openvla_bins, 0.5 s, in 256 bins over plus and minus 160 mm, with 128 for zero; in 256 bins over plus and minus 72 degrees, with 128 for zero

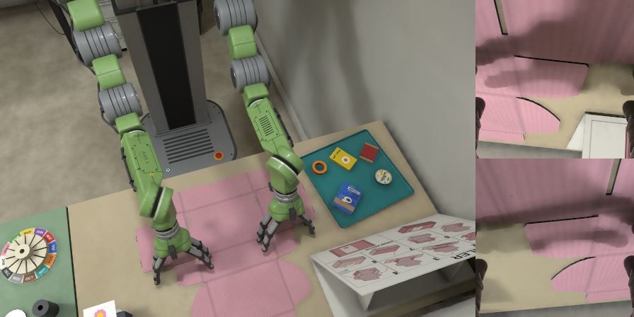R -149 298 1000, 16 78 60, 96 -26 8, 126, tips 18 -75 146, 18 74 147, -18 74 147, -18 -74 147. L 137 217 1046, 8 80 59, 93 -27 24, 126, tips 18 74 147, 18 -74 147, -18 -74 147, -18 74 147. Base. Camera 1826, 1 -48 -88

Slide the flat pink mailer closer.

128 127 128 128 128 128 255 129 129 128 128 128 128 128 128 128 128 128 128 128 128 128 128 128 128 255 128 128 128 128 128 128 128 128 128 128 128 128 104 128 128
